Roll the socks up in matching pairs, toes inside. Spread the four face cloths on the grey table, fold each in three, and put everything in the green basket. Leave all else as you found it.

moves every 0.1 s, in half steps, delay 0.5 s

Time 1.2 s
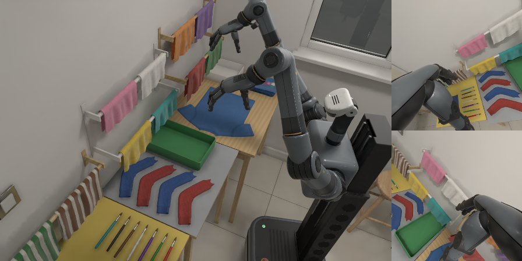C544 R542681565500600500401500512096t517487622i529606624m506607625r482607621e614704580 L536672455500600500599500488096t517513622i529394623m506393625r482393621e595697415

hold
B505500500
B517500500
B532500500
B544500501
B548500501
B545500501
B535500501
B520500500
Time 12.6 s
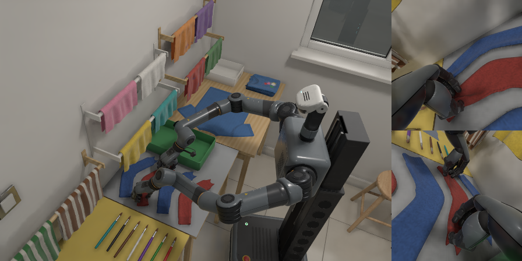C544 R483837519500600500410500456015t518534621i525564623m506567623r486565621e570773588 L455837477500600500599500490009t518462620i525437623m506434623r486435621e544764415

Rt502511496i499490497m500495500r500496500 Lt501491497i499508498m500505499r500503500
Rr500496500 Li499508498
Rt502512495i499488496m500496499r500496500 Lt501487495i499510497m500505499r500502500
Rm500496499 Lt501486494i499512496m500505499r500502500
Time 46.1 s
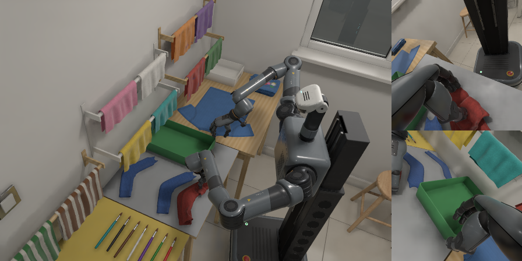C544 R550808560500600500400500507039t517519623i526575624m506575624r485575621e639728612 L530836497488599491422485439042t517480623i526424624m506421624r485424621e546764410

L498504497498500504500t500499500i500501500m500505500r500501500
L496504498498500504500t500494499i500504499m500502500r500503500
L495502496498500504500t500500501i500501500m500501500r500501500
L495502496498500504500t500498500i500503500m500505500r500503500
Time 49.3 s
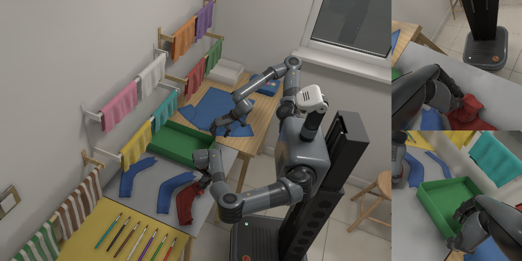C544 R550808560500600500400500507039t517519623i526575624m506575624r485575621e639728612 L526837494469592475428460443000t516463624i524449625m506448625r487453621e545759413

hold
L499496498503500494500
L496492498509500488500
L494490497511500487500
L494488494511500487500
L494490494511500487500
L495492496512500484500
L493492495512500481500
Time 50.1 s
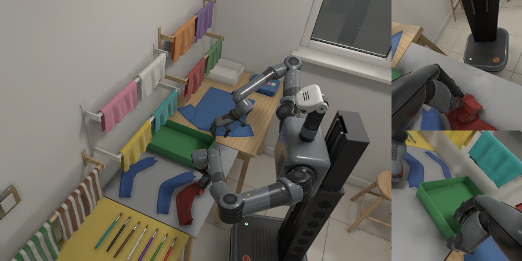C544 R550808560500600500400500507039t517519623i526575624m506575624r485575621e639728612 L526836494474594480426467442000t515462624i524449625m506448626r487453621e545759412

L493492495516500479500
L493492495517500478500
L492494493517500478500
L492496493517500478500
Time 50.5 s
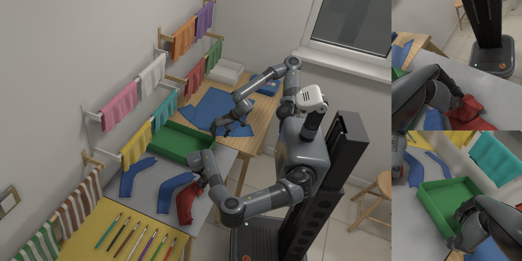C544 R550808560500600500400500507039t517519623i526575624m506575624r485575621e639728612 L525834493483598487423479440000t515462624i524449625m506448626r487453621e546761409

L494496494516500477500
L493496495516500477500
L492496493517500478500
L492498493516500479500
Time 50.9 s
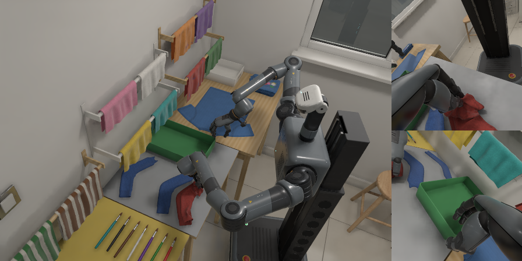C544 R550808560500600500400500507039t517519623i526575624m506575624r485575621e639728612 L524832492499600500421499439000t515462624i524449625m506448626r487453621e547765408

L492500493515500478500
L492500493516500477500e501518513
L492500493516500479500
L496500498509500488500
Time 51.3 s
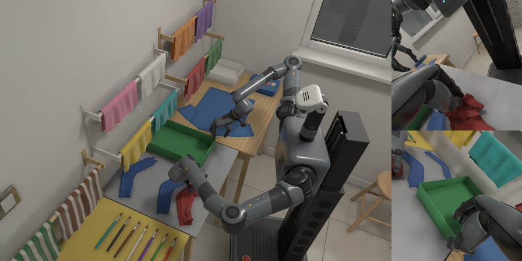C544 R550808560500600500400500507039t517519623i526575624m506575624r485575621e639728612 L523831492516598513423521440000t515462624i524449625m506447626r487453621e548770408

hold
hold
L500500500500500500500
hold
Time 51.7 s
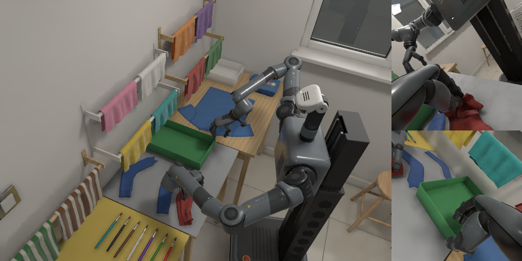C544 R550808560500600500400500507039t517519623i526575624m506575624r485575621e639728612 L522831491532591525428540444000t515461624i524449625m506447626r487453621e548774411

L499500498502500499500
L493498495507500492500
L485496490513500483500
L483496487516500479500
L484498488516500479500
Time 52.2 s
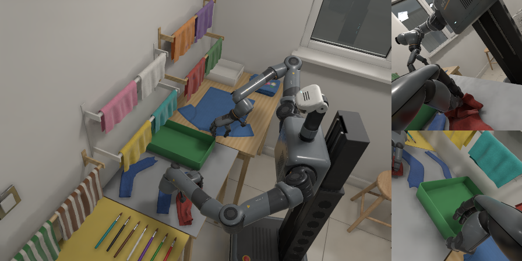C544 R550808560500600500400500507039t517519623i526575624m506575624r485575621e639728612 L522831491534590526429543444000t515461624i524449625m506447626r487453621e548775411

L482500489514500480500
L482502489514500480500
L485502490509500488500
L485504490504500495500
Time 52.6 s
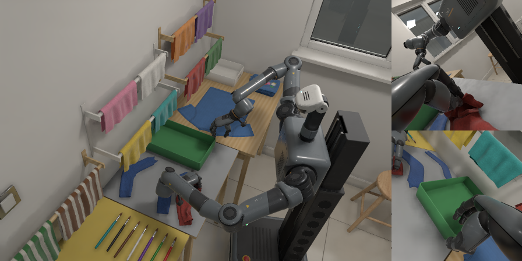C544 R550808560500600500400500507039t517519623i526575624m506575624r485575621e639728612 L519830489544583535435556449000t515461624i524449625m506447626r487453621e548778415

L484506488502500496500
L484508488
L485510490502500499500
L489510493501500497500
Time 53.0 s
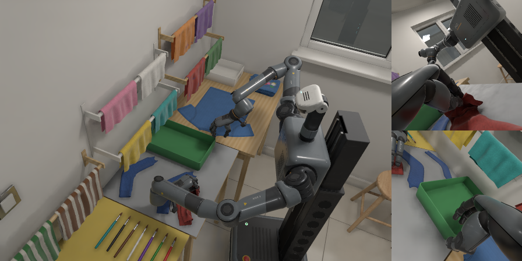C544 R550808560500600500400500507039t517519623i526575624m506575624r485575621e639728612 L516830487553574542442568455000t515461624i524449625m506447626r487453621e547781423

L494506494501500497500e491486533
L498502497t506465483e491478521
L499498498499500503500t505473488i499515493m500509495r500497501
L503498501t503487495i500506497m500504497r500495500
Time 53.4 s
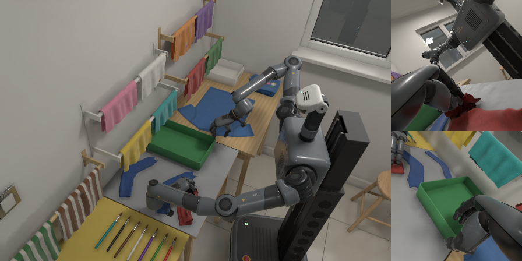C544 R550808560500600500400500507039t517519623i526575624m506575624r485575621e639728612 L512832484555572543444570456000t515461624i524449625m506447626r487453621e546781430

L506496503498500501500t502503499i501493499m500495498r499490500
L507494505497500502500t502499499i500498499m500500498r500495500e504504467
L506492503498500504500t502505500i501493499m500495499r499492500e505506469
L504490502498500504500r500496500e503502477
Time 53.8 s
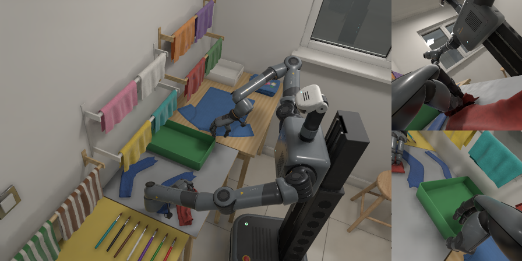C544 R550808560500600500400500507039t517519623i526575624m506575624r485575621e639728612 L512832484555571543444570456000t515461624i524448625m506447626r487452621e545778434

L501486502495500507500t501511500i501490500m500491500r499491500
L497482499492498509500t500504500i500497500m500497500r500497500
L495478496493498511500t500507500i501494501m500494500r499493500
L495476496493500511500t499502500i500498500m500497500r500497500
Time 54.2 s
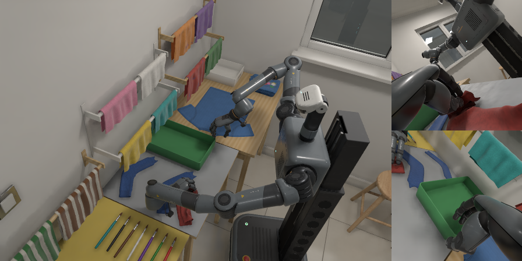C544 R550808560500600500400500507039t517519623i526575624m506575624r485575621e639728612 L513831484554573542442568455002t517462623i524444624m506444624r487444621e545779428

L498478497491500512500t500508500i501492500m500492500r499491500
L499484498489500513500t500502500i500498500m500498500r500498500
L503488501488500516500t500507500i501494500m500494500r499494500
L505490504485500518500t500502500i500498500m500498500r500498500
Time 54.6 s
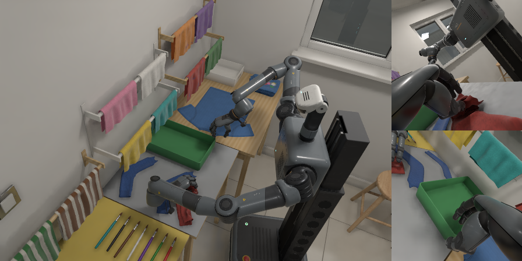C544 R550808560500600500400500507039t517519623i526575624m506575624r485575621e639728612 L513828484548579538438562451016t517470623i525437624m506437624r486437621e545776422

L507492505486500520500t500508500i501493500m500492500r499492500
L510494506484500521500t500502500i500498500m500498500r500498500e502468476
L511496507484500521500t500507500i501494500m500494500r499494500
L512494509484500521500t500502500i500498500m500498500r500499500
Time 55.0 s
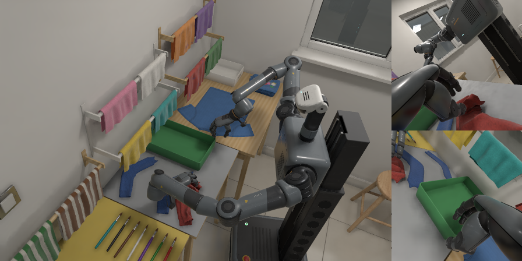C544 R550808560500600500400500507039t517519623i526575624m506575624r485575621e639728612 L512824484540586532432551447027t517475623i525431625m506431624r485431621e546771416

L511496507484500521500t500507500i501493500m500493500r499493500
L508498507484500521500t500510500i501490500m500490500r499490500
L508498507486500520500
L507498505486500520500
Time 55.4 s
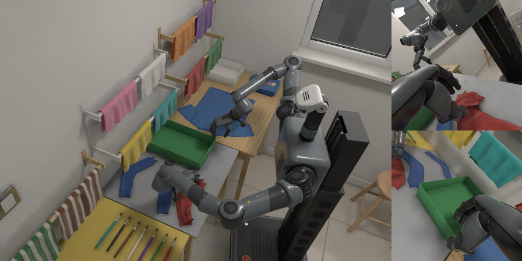C544 R550808560500600500400500507039t517519623i526575624m506575624r485575621e639728612 L514823485524595519425530441040t517482623i526425625m506425625r485425621e546765411

L507502505485500518500
L507502505483500519500
L507504505484500521500e499474498
L507504505486500520500e500476500
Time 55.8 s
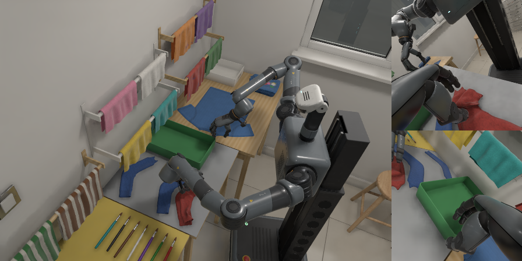C544 R550808560500600500400500507039t517519623i526575624m506575624r485575621e639728612 L515823486508599507422511438059t517491624i527415625m506415625r484415621e547760407

L507506505486500520500e496480505
L505506504487500517500
L504504502491500512500
hold
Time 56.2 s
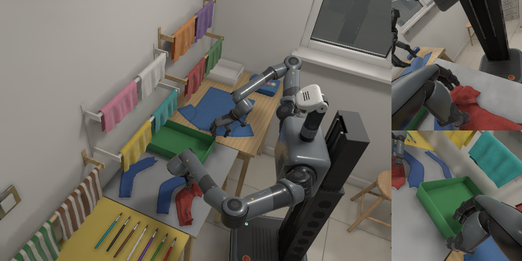C544 R550808560500600500400500507039t517519623i526575624m506575624r485575621e639728612 L516824487493600495422492438061t517492623i527414625m506414625r484414621e547755407

hold
hold
L513502502508500491500t500499500i500501500m500501500r500501500
L526506506515498482500t500497500i500503500m500503500r500503500
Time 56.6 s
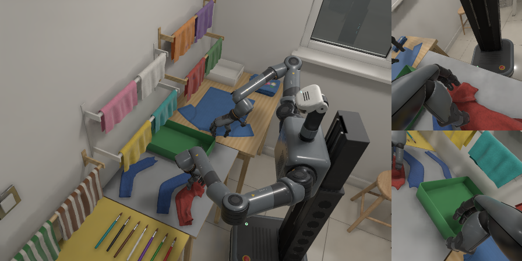C544 R550808560500600500400500507039t517519623i526575624m506575624r485575621e639728612 L517825487483598487423478440061t517492623i527414624m506414625r484414621e547752408

L529510506517498478500t500494500m500501500
L528510505517498478500t500497500m500502500
L523512503517498478500t500496500i500502500r500502500
L518512503517498478500t500491500i500506500m500504500r500503500
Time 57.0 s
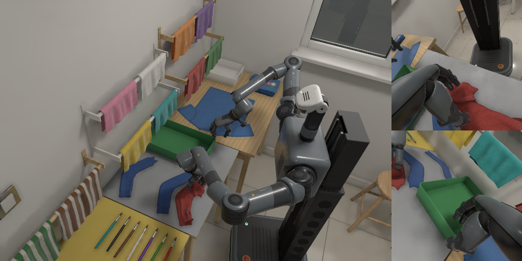C544 R550808560500600500400500507039t517519623i526575624m506575624r485575621e639728612 L519825488487599491423484438061t517492623i527415624m506415625r484414621e547752407

L513512502517498478500t500500501i500501500m500501500
L508514502516498479500t500493500i500504500m500503500
L504516502511498487500t500504500i500499500
L501518502503500494500
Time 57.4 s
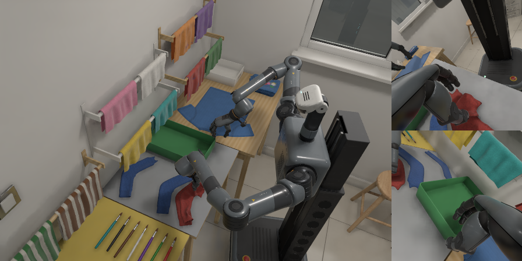C544 R550808560500600500400500507039t517519623i526575624m506575624r485575621e639728612 L525828489504600504423505436053t517487623i527418624m506417625r484417621e548758404

L501518502501500497500t500504500i500499500
L501518502502500499500e499508505
L500514500503500498500e497504506
L500510500
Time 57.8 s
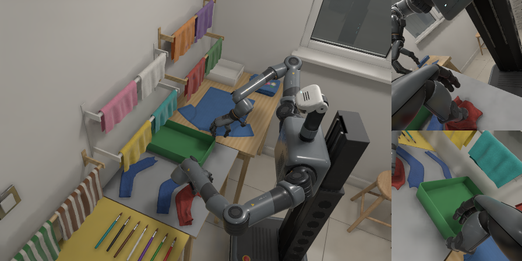C544 R550808560500600500400500507039t517519623i526575624m506575624r485575621e639728612 L527830490515598514425520437046t517482624i526421625m506419625r484420621e549764404

L500506504
L502502508500500500500
L504498511
L505498516
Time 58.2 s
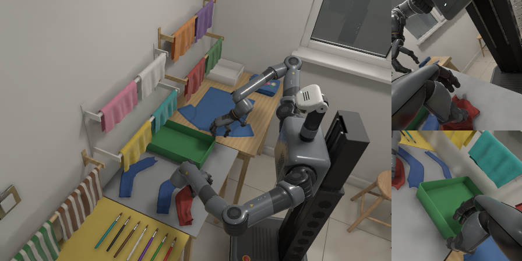C544 R550808560500600500400500507039t517519623i526575624m506575624r485575621e639728612 L527834490517597515426523437050t517486624i527420625m506420625r484420621e549766405

L505498520
L505498520
L506498522
L507498524
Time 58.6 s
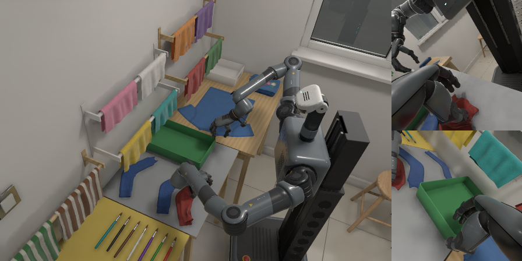C544 R550808560500600500400500507039t517519623i526575624m506575624r485575621e639728612 L528835492518597515426523437050t517486624i527420625m506420625r484420621e549767406

L507498524
L506498522
L507496519
L507496517
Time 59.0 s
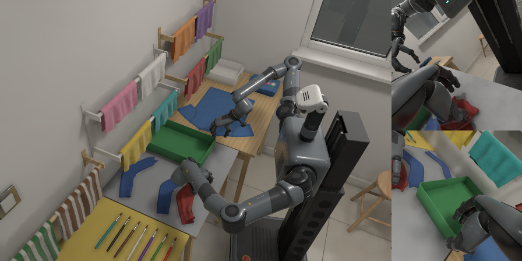C544 R550808560500600500400500507039t517519623i526575624m506575624r485575621e639728612 L529834496518597515426523437050t517486624i527420625m506420625r484420621e548768408

L509496516498500501500
L511494515498500504500e496486505
L512492516496500505500
L511490515496500505500
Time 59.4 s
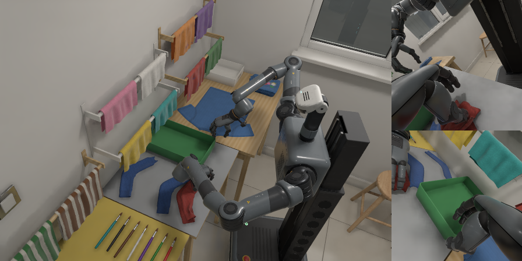C544 R550808560500600500400500507039t517519623i526575624m506575624r485575621e639728612 L530834501518597515426523437050t517486624i527420625m506420625r484420621e547768411

L510490510498500504500
L506490506496500505500t500499500r500502500
L501488502492500509500t500495500i500502500m500501500r501506500
L496488498489500513500t500498500m500502500r500502500
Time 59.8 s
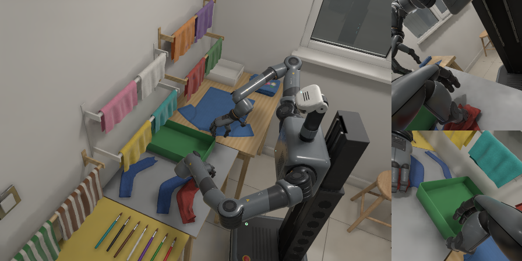C544 R550808560500600500400500507039t517519623i526575624m506575624r485575621e639728612 L532832505515598513425520437050t517486624i527420625m506420625r484420621e546766413

L488488491487500514500t500495499i500503500r500505500
L480488486487500514500t501489498i499507499m500504499r500501500
L473486481488500516500t500500499i500501500m500501500
L472488479487500514500t500493500i500504500m500503500
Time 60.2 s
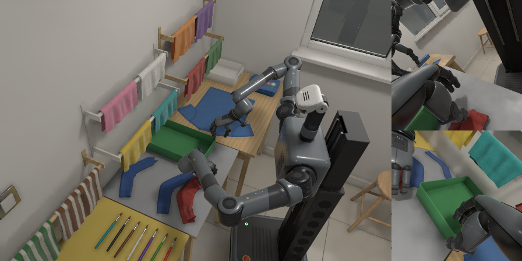C544 R550808560500600500400500507039t517519623i526575624m506575624r485575621e639728612 L533830506511599509424514436049t517485624i527420625m506420625r485421621e545763414

L483492487493500508500t499504501i500499501
hold
Li500499500
hold
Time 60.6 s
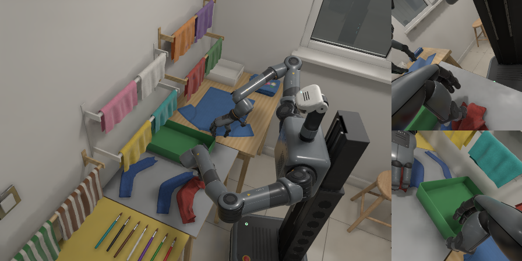C544 R550808560500600500400500507039t517519623i526575624m506575624r485575621e639728612 L528827502498600499424497435038t517478623i526425624m506423624r485425621e544758413

L498500497m500499500
L494502482507494492500t500501500
L488504468516490484500i500499500e513514467
L487508461518488480500
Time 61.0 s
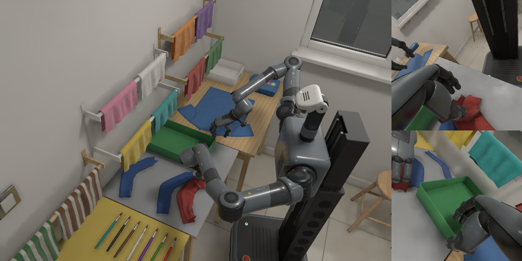C544 R550808560500600500400500507039t517519623i526575624m506575624r485575621e639728612 L526827501496600497424494435039t516481624i526425625m506425624r485425621e544756413

L490508467518488480500t500501500r500499500
L492510474518488480500
L495512484518490483500
L498514492512494489500
L502516499502498496500
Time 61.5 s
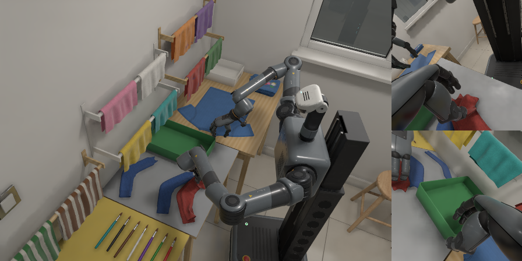C544 R550808560500600500400500507039t517519623i526575624m506575624r485575621e639728612 L525827496505600506428508431041t516481624i526424625m506424624r485425621e547759407

L505520504
L503520505
L503516505498500501500
L505512504t500497500i500502500m500503500r500503500
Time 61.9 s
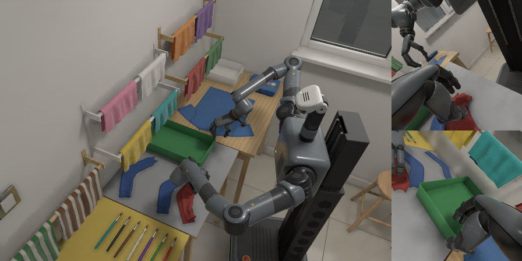C544 R550808560500600500400500507039t517519623i526575624m506575624r485575621e639728612 L524829492516597518435524428041t516482624i526424625m506424624r485424621e550765403

L505508504t501496500m500501500
L505504504502500499500t501489498i500506499m500503499r501506500
L503502505t500496500i500504500m500504500r500504500
L503502505503498498500t500497500i500504500r500505500
